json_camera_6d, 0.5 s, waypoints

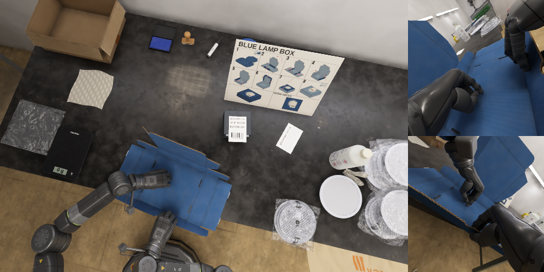R -160 335 1028, 11 -7 99, 34 -93 -11, 2, tips 15 36 125, 21 53 126, 4 53 125, -13 51 122, -28 54 109. L -165 206 1073, 22 19 96, -96 20 18, 0, tips 14 -49 115, 27 -53 126, 3 -47 124, -13 -51 121, -28 -52 109. Base. Camera 1113, 0 -23 -97
{"right": {"position": [-0.160, 0.335, 1.028], "rotation": [-0.933, -0.349, 0.081, 0.340, -0.934, -0.109], "gripper": 0.002, "thumb": [0.015, 0.036, 0.125], "index": [0.021, 0.053, 0.126], "middle": [0.004, 0.053, 0.125], "ring": [-0.013, 0.051, 0.122], "little": [-0.028, 0.054, 0.109]}, "left": {"position": [-0.165, 0.206, 1.073], "rotation": [0.156, 0.961, -0.229, -0.963, 0.199, 0.180], "gripper": 0.000, "thumb": [0.014, -0.049, 0.115], "index": [0.027, -0.053, 0.126], "middle": [0.003, -0.047, 0.124], "ring": [-0.013, -0.051, 0.121], "little": [-0.028, -0.052, 0.109]}, "base": [0.000, 0.000, 0.000]}

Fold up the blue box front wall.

{"right": {"position": [-0.161, 0.337, 1.027], "rotation": [-0.934, -0.349, 0.081, 0.340, -0.934, -0.111], "gripper": 0.000, "thumb": [0.017, 0.058, 0.116], "index": [0.020, 0.039, 0.120], "middle": [0.004, 0.049, 0.122], "ring": [-0.012, 0.044, 0.120], "little": [-0.027, 0.049, 0.109]}, "left": {"position": [-0.165, 0.203, 1.057], "rotation": [0.157, 0.961, -0.226, -0.963, 0.199, 0.180], "gripper": 0.004, "thumb": [0.009, -0.033, 0.120], "index": [0.023, -0.052, 0.126], "middle": [0.004, -0.050, 0.125], "ring": [-0.013, -0.051, 0.121], "little": [-0.028, -0.052, 0.109]}, "base": [0.000, 0.000, 0.000]}
